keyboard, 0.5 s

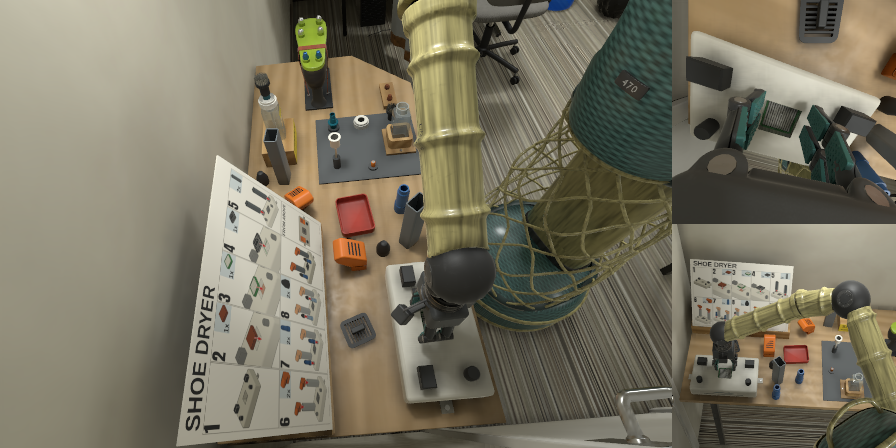R 131 654 168, -1 100 -1, -11 1 99, 57. Base. Camera 754, -6 86 50, 100 7 0

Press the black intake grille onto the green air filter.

> a109 r1 q14 x11
